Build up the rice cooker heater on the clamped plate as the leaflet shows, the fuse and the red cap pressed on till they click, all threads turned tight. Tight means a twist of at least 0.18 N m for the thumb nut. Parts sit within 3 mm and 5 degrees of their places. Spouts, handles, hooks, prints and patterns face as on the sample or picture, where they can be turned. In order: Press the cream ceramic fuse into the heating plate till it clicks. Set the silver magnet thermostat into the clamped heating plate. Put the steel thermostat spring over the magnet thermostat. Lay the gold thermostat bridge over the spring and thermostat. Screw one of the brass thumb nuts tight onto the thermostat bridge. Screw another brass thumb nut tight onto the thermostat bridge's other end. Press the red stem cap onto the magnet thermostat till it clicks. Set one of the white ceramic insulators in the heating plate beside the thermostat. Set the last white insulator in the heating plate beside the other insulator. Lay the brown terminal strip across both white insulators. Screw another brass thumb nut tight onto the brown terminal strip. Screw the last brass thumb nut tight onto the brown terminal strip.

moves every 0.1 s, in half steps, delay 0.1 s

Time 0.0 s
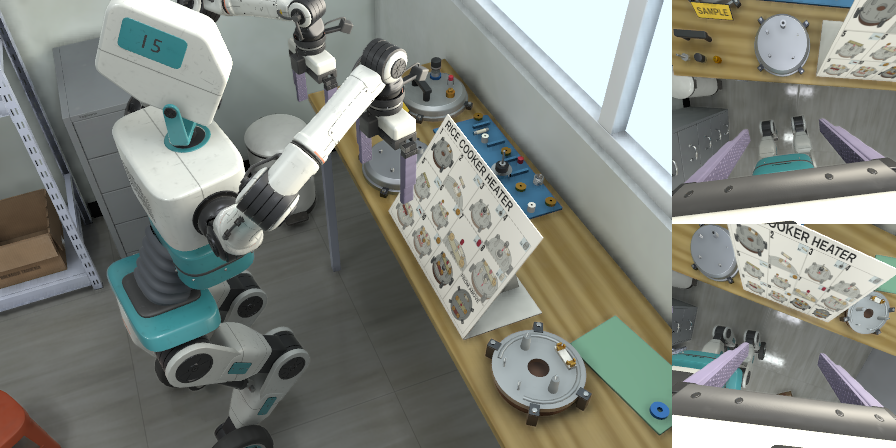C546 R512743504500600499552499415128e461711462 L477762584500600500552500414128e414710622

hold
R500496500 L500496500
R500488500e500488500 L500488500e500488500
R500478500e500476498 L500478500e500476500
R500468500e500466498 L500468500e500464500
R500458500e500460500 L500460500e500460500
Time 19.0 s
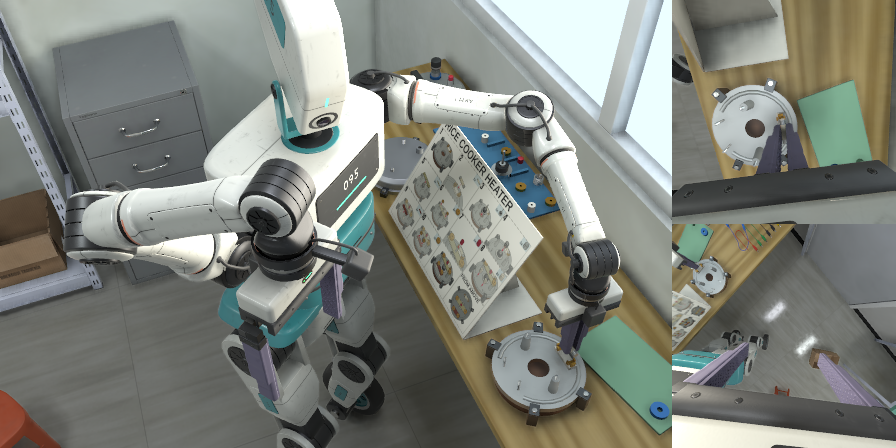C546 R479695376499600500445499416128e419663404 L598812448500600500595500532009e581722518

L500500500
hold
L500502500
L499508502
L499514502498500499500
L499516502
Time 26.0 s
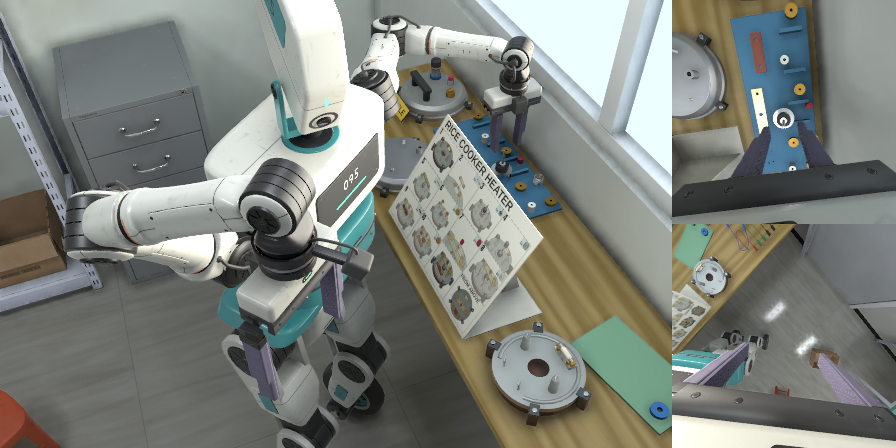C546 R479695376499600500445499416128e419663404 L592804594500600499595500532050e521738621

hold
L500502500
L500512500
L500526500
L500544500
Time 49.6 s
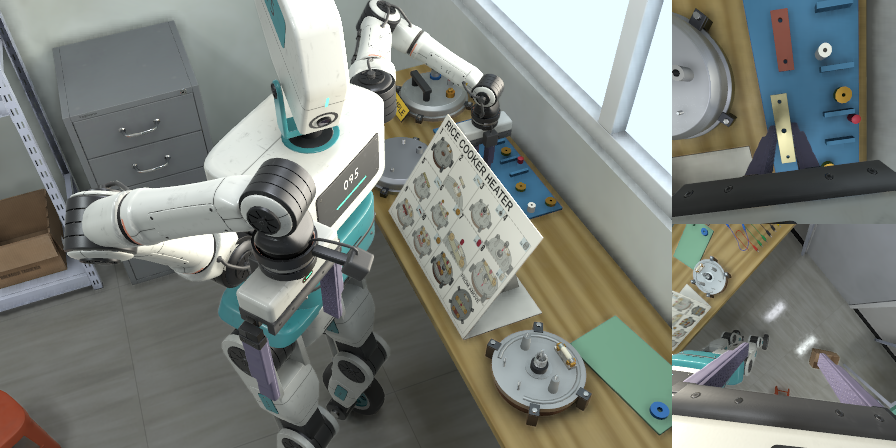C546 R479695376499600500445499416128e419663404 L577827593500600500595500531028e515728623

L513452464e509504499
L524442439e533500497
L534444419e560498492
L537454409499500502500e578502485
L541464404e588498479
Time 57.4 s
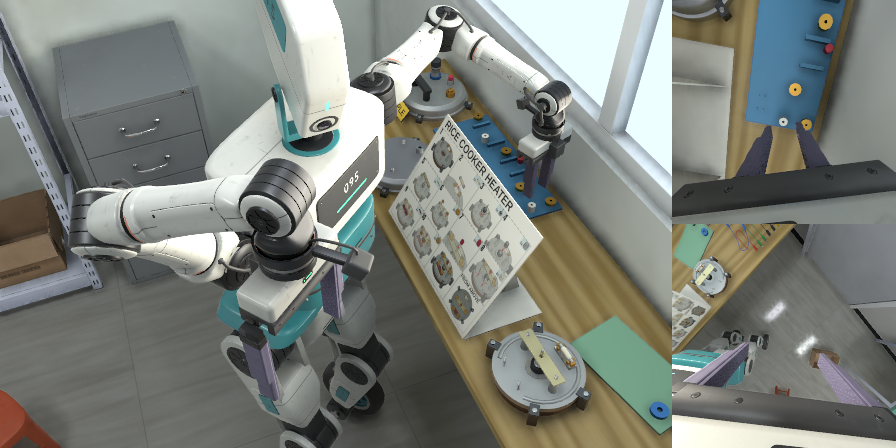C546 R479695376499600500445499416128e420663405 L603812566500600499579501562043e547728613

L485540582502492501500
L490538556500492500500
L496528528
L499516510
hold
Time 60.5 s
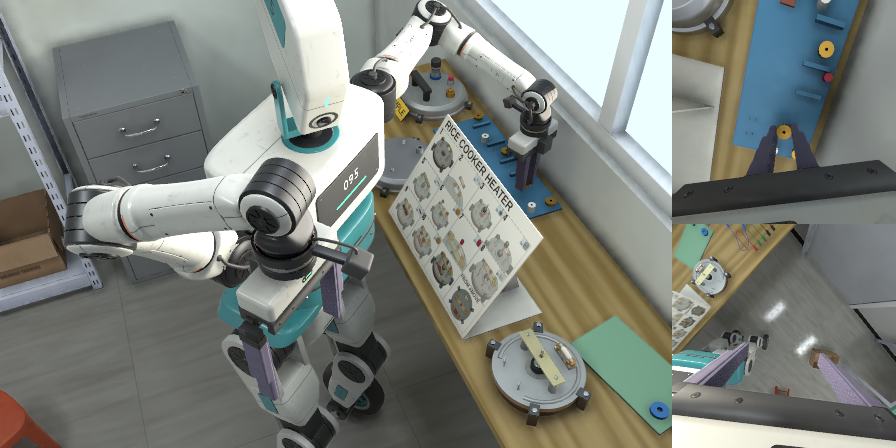C546 R479695376499600500445499416128e419662405 L602815570501600500575500566026e546726614

L508448407
L507452405499498502500
L507456405500484500500
L507458403500470500500
Re498500499 L508462401500458500500e561484443
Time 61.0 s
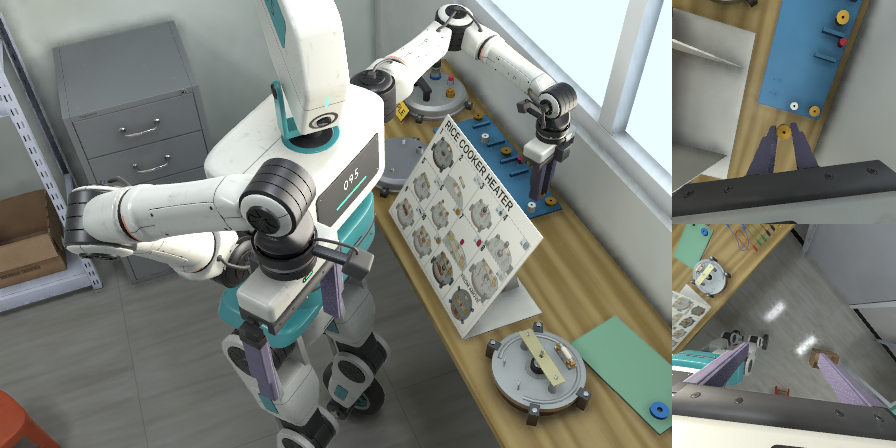C546 R479695376499600500445499416128e419662405 L604801545500600500569500572026e561725603

L508466401500450500500e558478438
L508466401498446499500
L506470400498444499500
L509472399498440499500
L507474396500438500500
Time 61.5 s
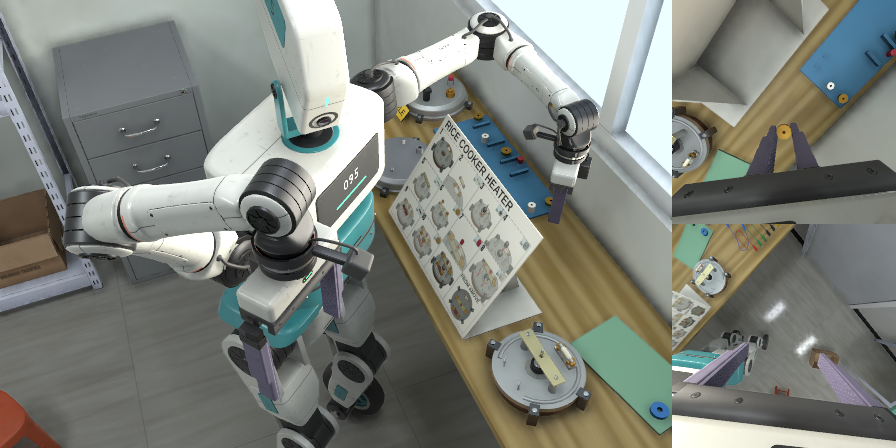C546 R479695376499600500445499416128e419662405 L606792517500600500527500596026e576720583

L504478395500438500500
L499480396498438499500
L494484398498438499500
L490486399500438500500e519480407
L479492399501440498500e512482407
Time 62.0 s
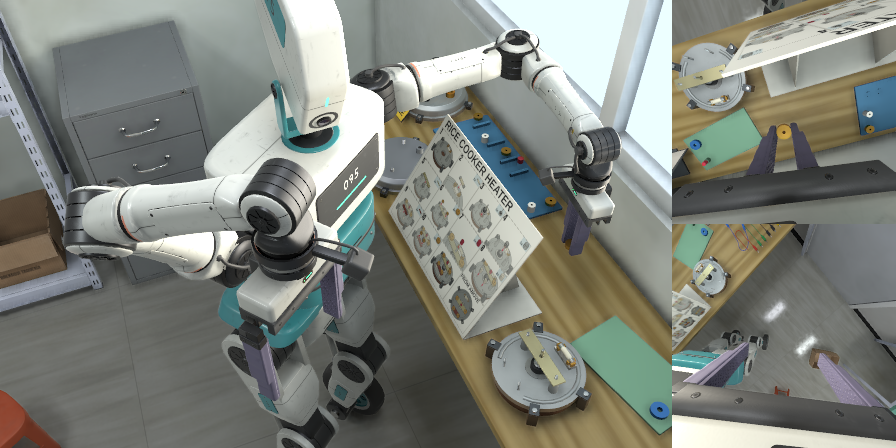C546 R479695376499600499445499416128e419662405 L605787489499600500469499595026e585716558

L468496399499444497500
L452504408498454499500
L440510419498466499500
L426524435500482500500
L421538448
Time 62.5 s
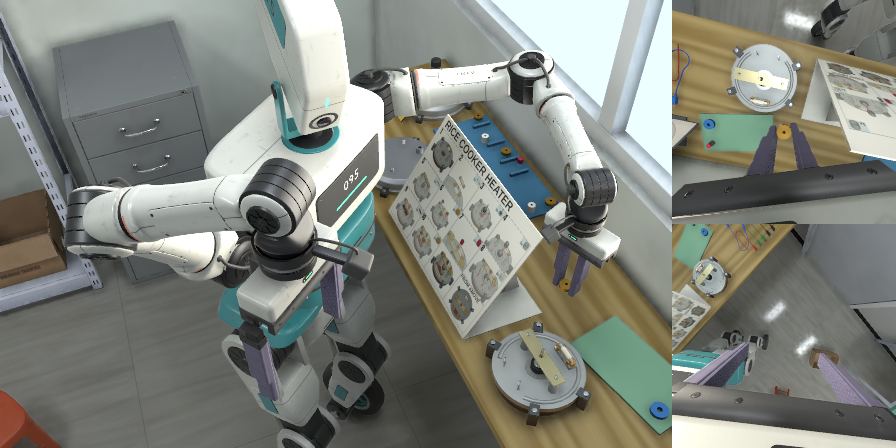C546 R479695376499600500445499416128e419662405 L593788464500600500433500574026e585715537

L433556463
L451566476
L473556486
L491538495
L498520499
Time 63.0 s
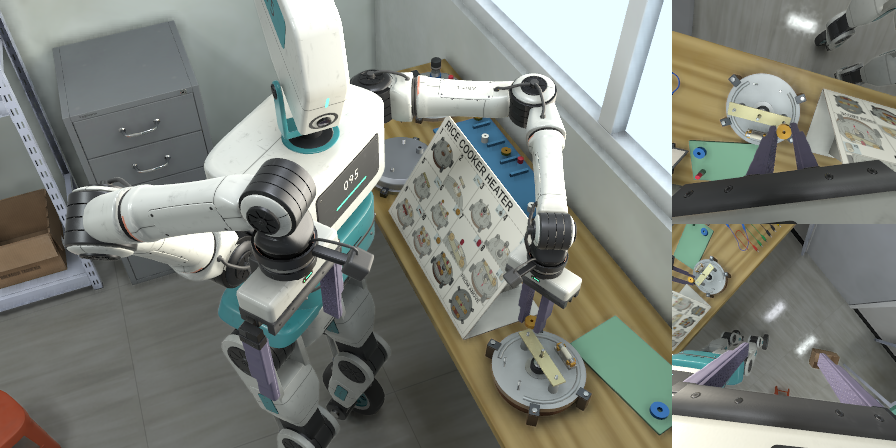C546 R479695376499600500445499416128e419662405 L580802456500600501432499574026e584722530

L500506500498500499500
hold
hold
L500504500
L500508500
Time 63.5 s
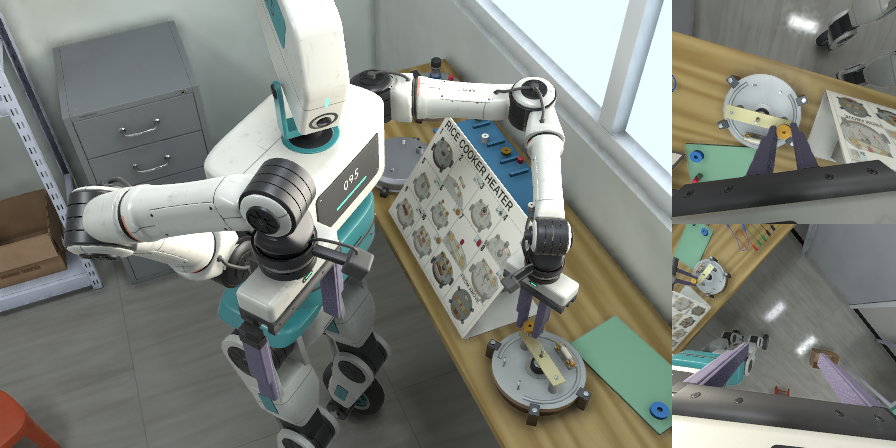C546 R479695376499600500445499416128e419662405 L579804456500600500432500574026e584722530

L500512500
L500514500
L500514500
L502510501
hold
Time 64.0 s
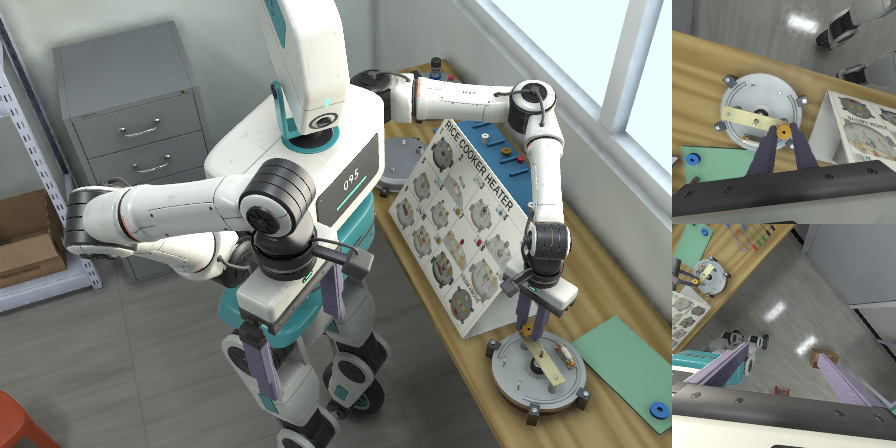C546 R479695376499600500445499416128e419662405 L579807456500600500432500574026e584724530

hold
hold
hold
L500500500500544500500
L500500500500588500500
L501498498500606500500e499496497
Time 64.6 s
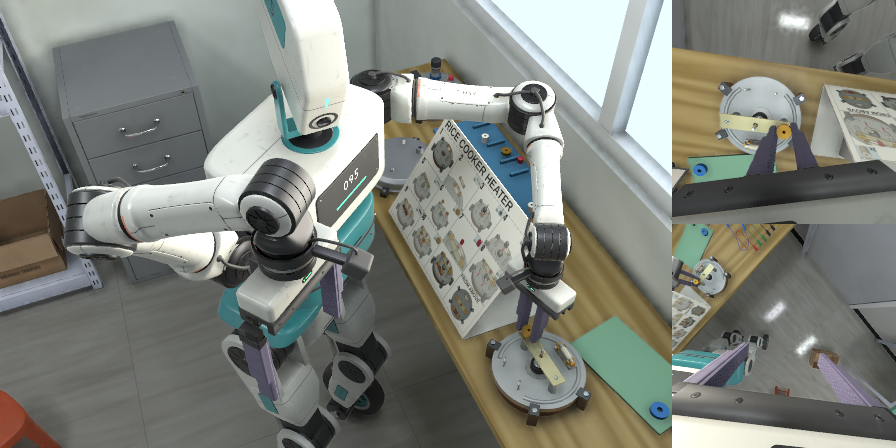C546 R479695376499600500445499416128e419662405 L579807456500600500459500591025e584725530

L501498498500606500500
L501498498500606500500
L501498498500606500500
L501498498500608500500
L498500499500608500500
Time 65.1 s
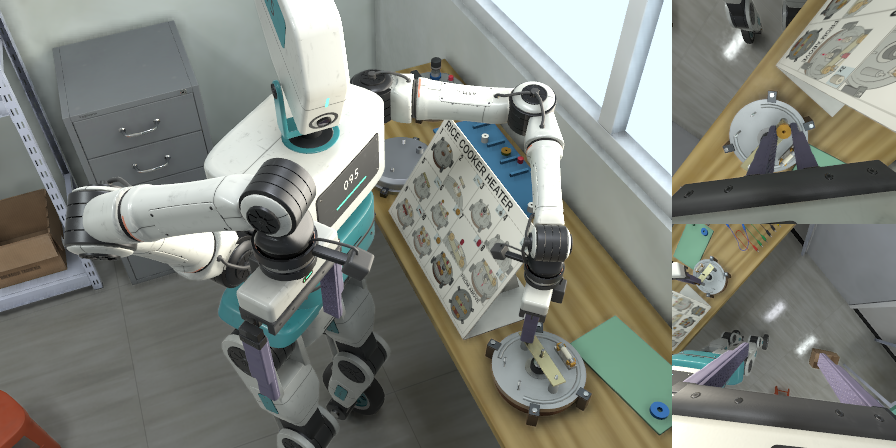C546 R479695376499600500445499416128e419662405 L580807456500600501556499583025e584725529

L498500499500606500500
L498500499499606502500e501496498
L500500500499608502500
L500500500500606500500
L500500500500606500500
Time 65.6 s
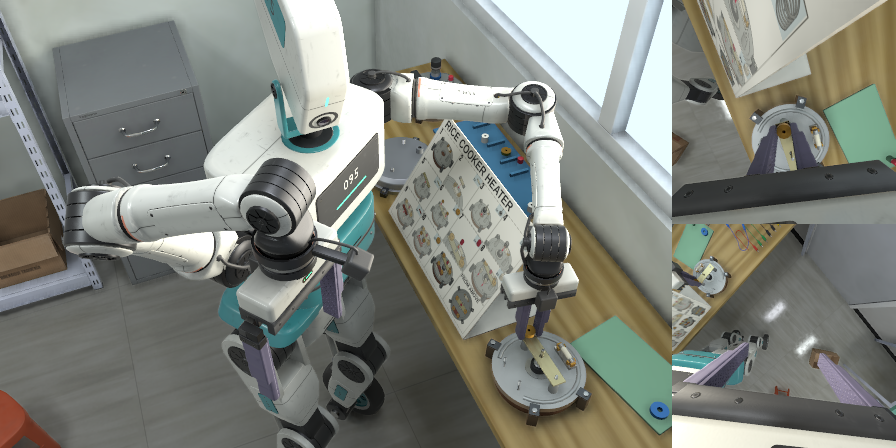C546 R479695376499600500445499416128e419662405 L579807456501600500600499497025e584724529

L500500500499606502500
L500500500500606500500
L500500500500606500500
L500500500500606500500
L500500500500608500500e501494498
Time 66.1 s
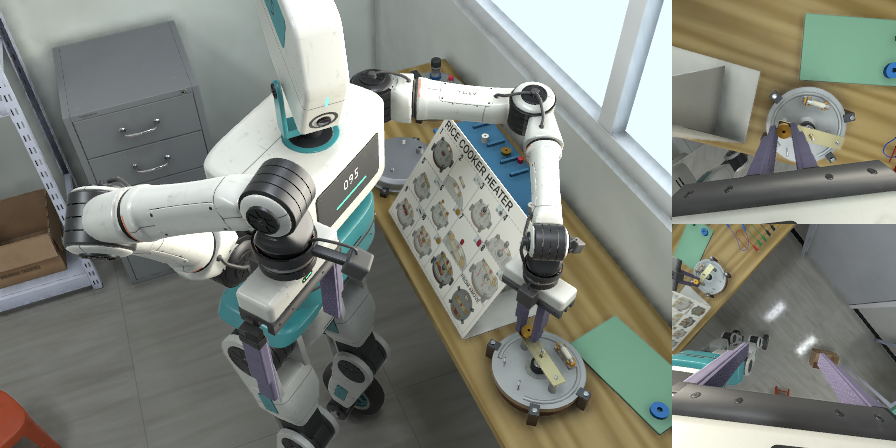C546 R479695376499600500445499416128e419662405 L579807456500600500552500414025e584725530

L500500500500608500500
L500500500500606500500
L500500500500606500500
L500500500500606500500
L501500498500606500500
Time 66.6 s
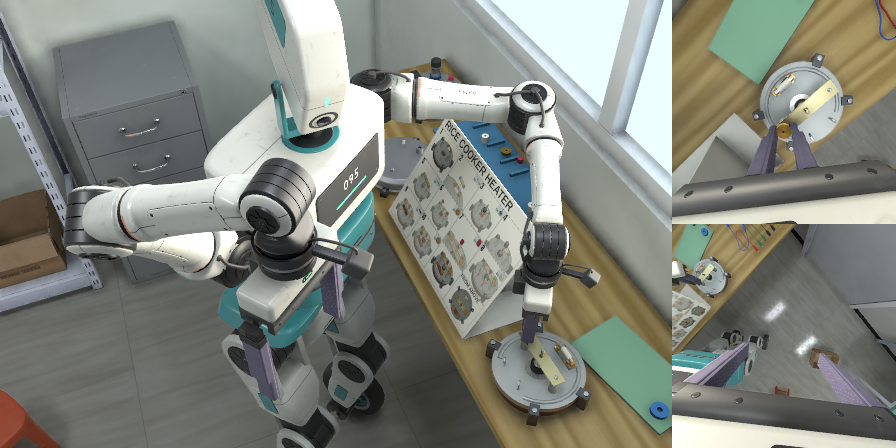C546 R479695376499600500445499416128e419662405 L579807456500600499455499411025e584725530

L501500498500608500500
L501500498500608500500
L501500498500600500500
L501500498500562500500
hold
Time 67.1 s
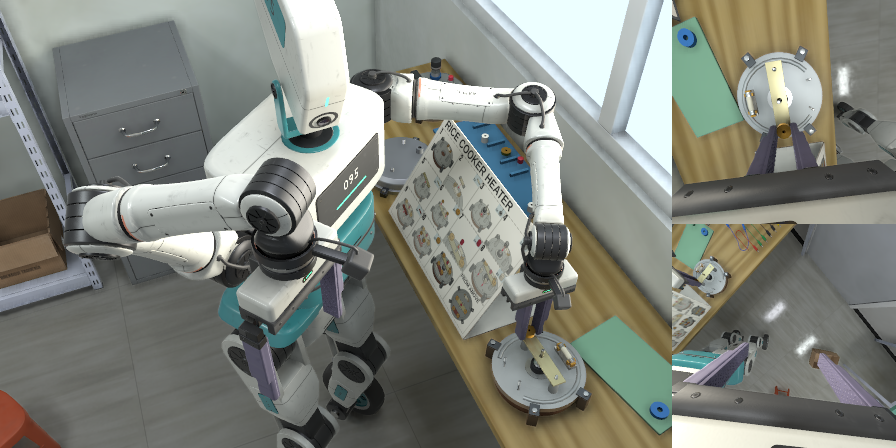C546 R479695376499600500445499416128e419662405 L579807456499600500403499477025e584726530

hold
L501500498500500500500
hold
L501500498501500498514
Le501490498
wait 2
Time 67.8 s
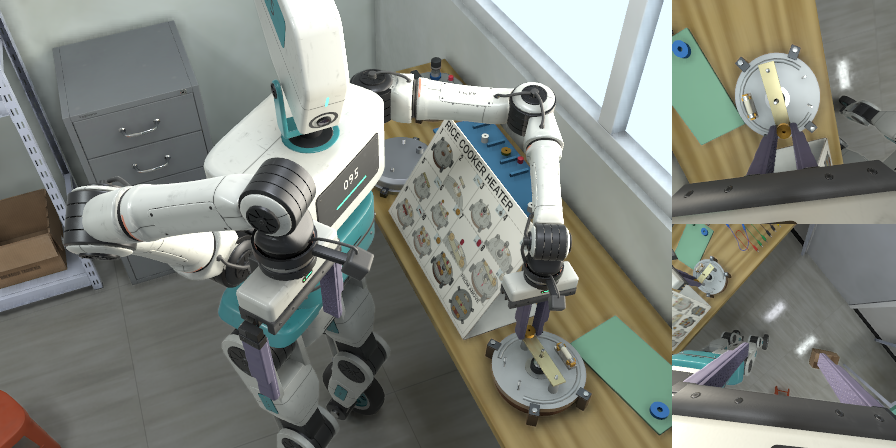C546 R479695376499600500445499416128e419662405 L580807456500600500402500479038e584725530

L500500500500492500500
L500500500500452500500
L500500500500410500500
L498500499500392500500
L498500499500388500500e500494500
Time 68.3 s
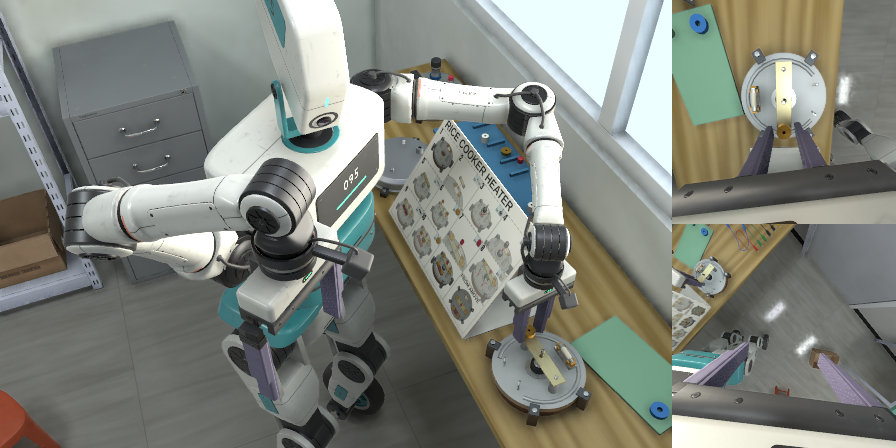C546 R479695376499600500445499416128e419662405 L579807456500600500422500438039e584725530

L500500500500388500500
L500500500498388499500
L500500500500388500500
L500500500500388500500
L500500500500388500500
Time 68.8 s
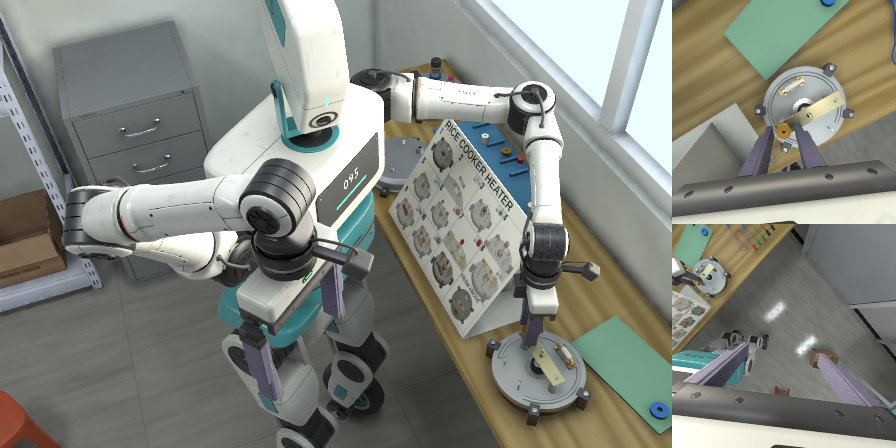C546 R479695376499600500445499416128e419662405 L579807456500600500516500401039e584725529

L500500500500388500500e501494498
L500500500500388500500
L501500498498388499500
L500500500498388499500
L500500500500388500500
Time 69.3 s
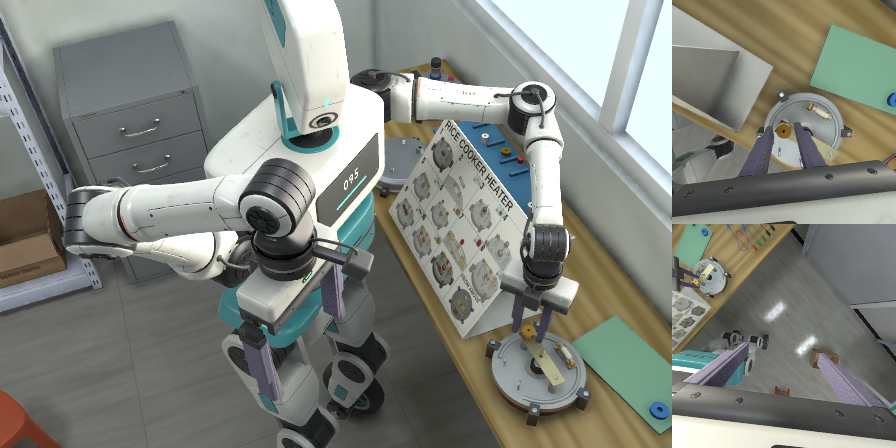C546 R479695376499600500445499416128e419662405 L579807456501600500594499465039e584725529

L500500500500388500500
L500500500500388500500
L500500500500388500500e501494498
L500500500500388500500
L500500500500388500500
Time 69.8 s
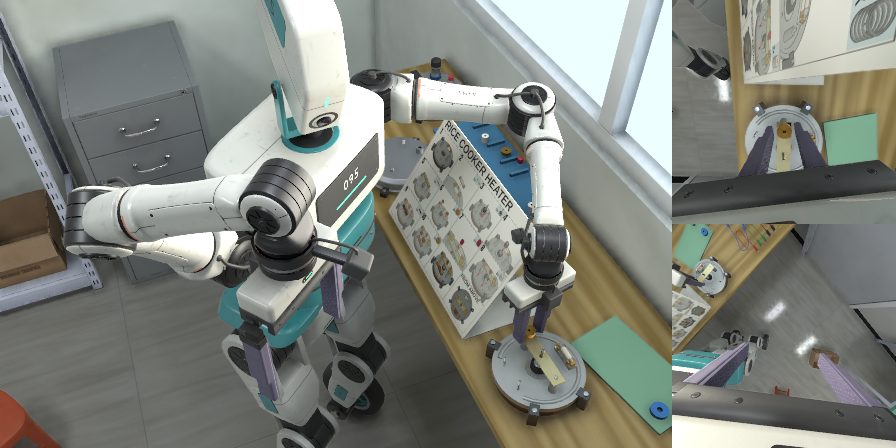C546 R479695376499600500445499416128e419662405 L579807456500600501576500564039e584724529

L502500501500388500500
L502500501500388500500
L500500500500388500500
L498500499501388498500e501496498
L500500500501388498500
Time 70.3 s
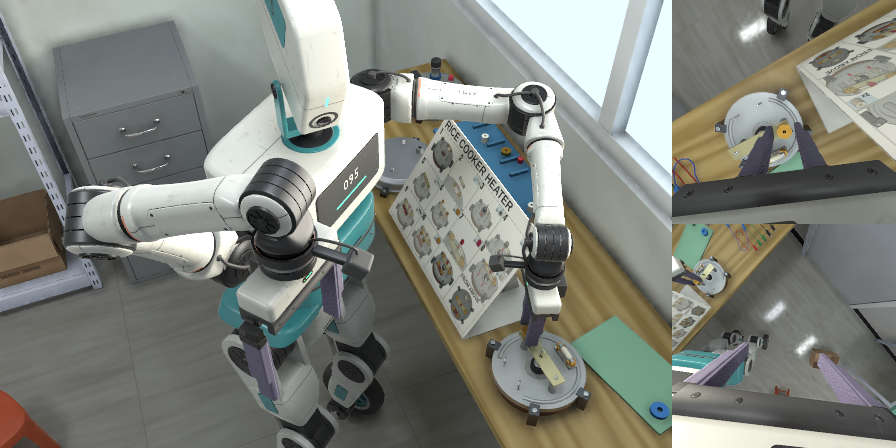C546 R479695376499600500445499416128e419662405 L580807456499600500481500598039e584724529

L500500500500388500500
L499500502500396500500
L499500502500436500500
L500500500500478500500
hold
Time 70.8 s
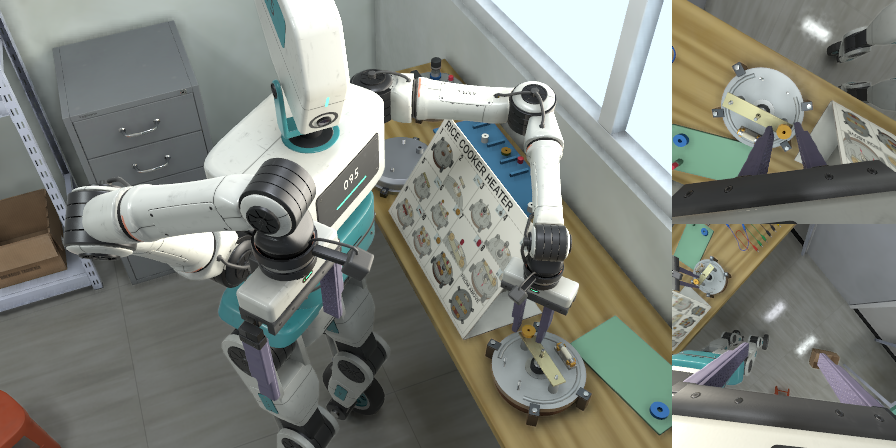C546 R479695376499600500445499416128e419662405 L579807456500600500416500554039e584724530

hold
L500500500500500500481
hold
hold
hold
hold
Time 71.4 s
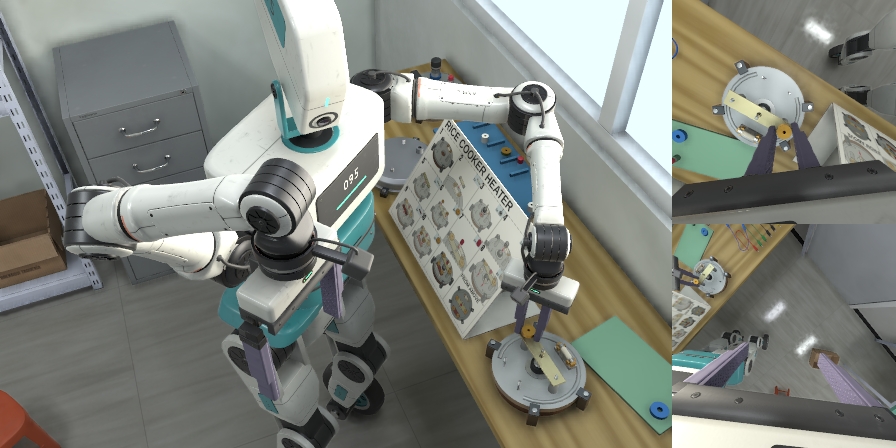C546 R479695376499600500445499416128e419662405 L579807456500600500415500553025e584725529

hold
L500500500500508500500
L500500500500546500494
L500500500500588500500e502496501
L500502500500606500500
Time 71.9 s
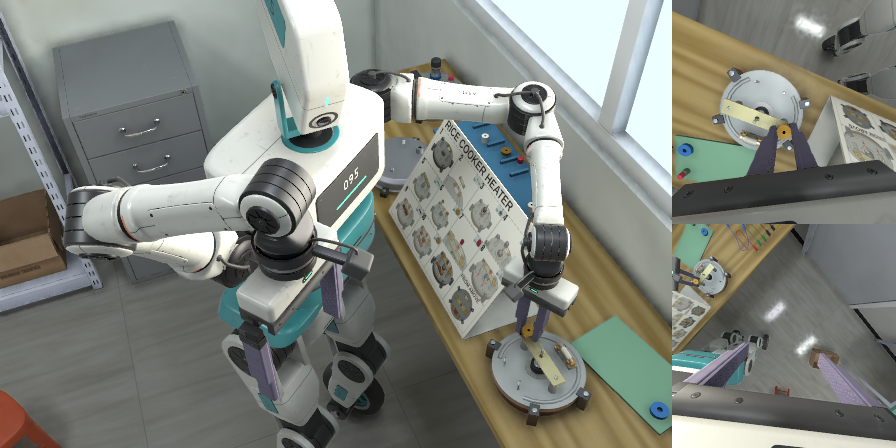C546 R479695376499600500445499416128e419662405 L579807456500600500438500579025e584724529

L500502500500610500500
L500502500500610500500
L500502500500610500500
L500502500500610500500
L500502500500610500500e501496498
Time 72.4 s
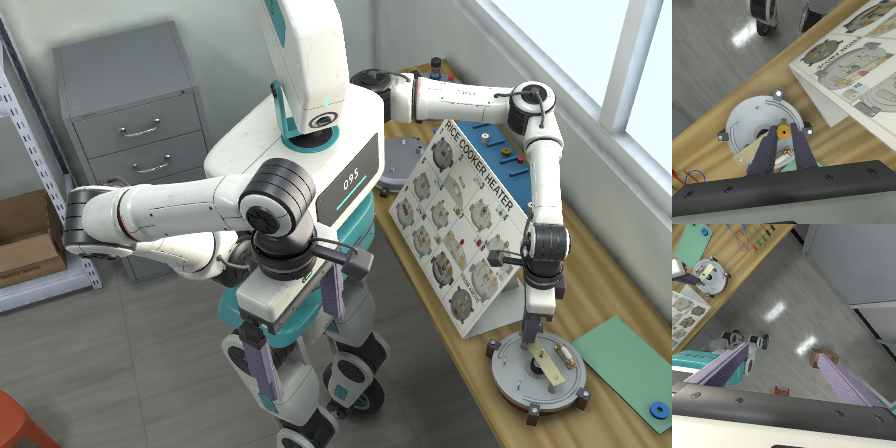C546 R479695376499600500445499416128e419662405 L579807456500600500536500593025e584725530

L501502498500610500500
L501502498500610500500
L501502498500610500500
L501502498500612500500
L499502497500612500500
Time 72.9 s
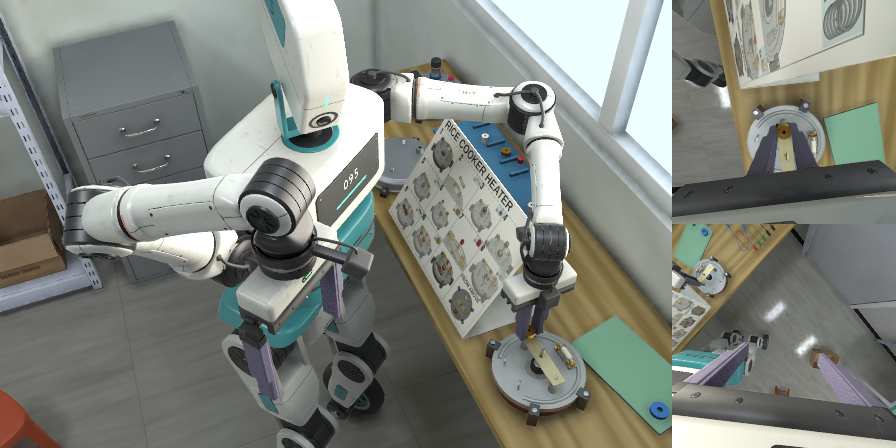C546 R479695376499600500445499416128e419662405 L579808456500600500599500516025e584725530

L499502497500610500500
L499502497500610500500
L499502497500610500500e501492498
L499502497500610500500
L499502497500610500500
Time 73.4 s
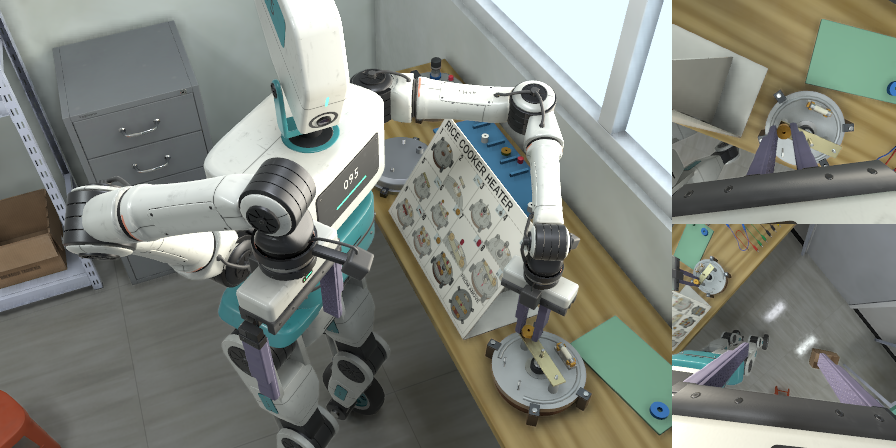C546 R479695376499600500445499416128e419662405 L580808456500600500564500423025e584724530

L498502499500610500500
L498502499500610500500
L498502499500612500500
L498502499500612500500
L498502499500610500500
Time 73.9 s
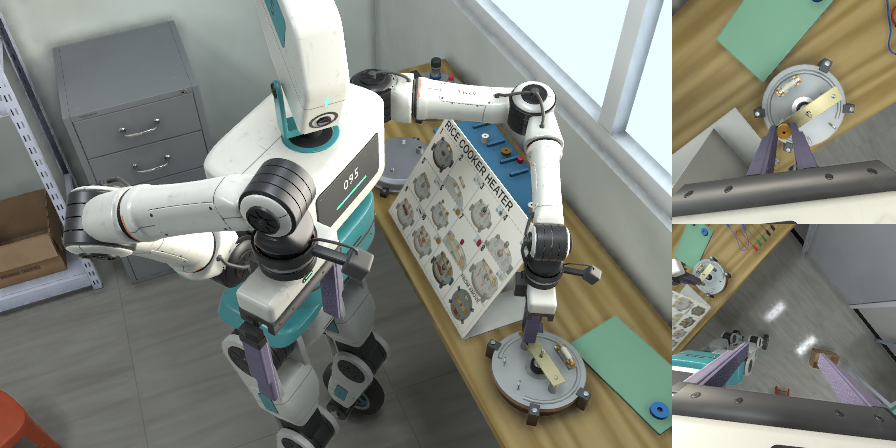C546 R479695376499600500445499416128e419662405 L580808456500600500465500406025e584725530

L498502499500610500500
L498502499500610500500
L498502499500602500500
L498502499500564500500
L498500499500524500500
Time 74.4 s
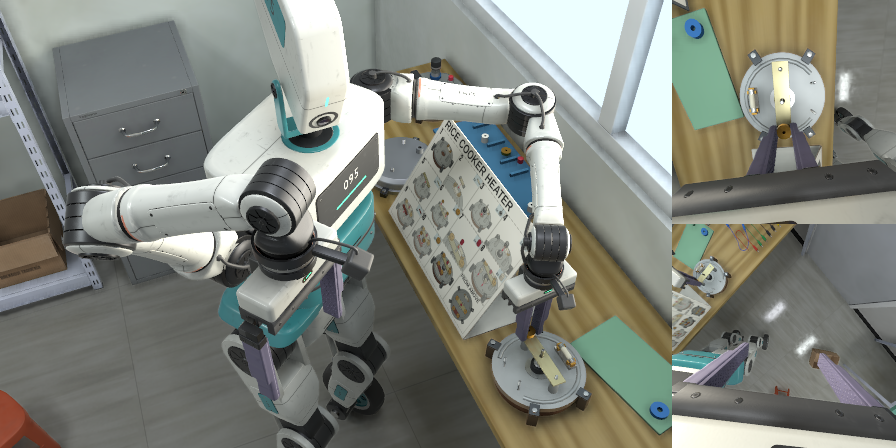C546 R479695376499600500445499416128e419662405 L579808456500600500405500468025e584726530

hold
hold
L498500499500498500514
hold
hold
L500500500
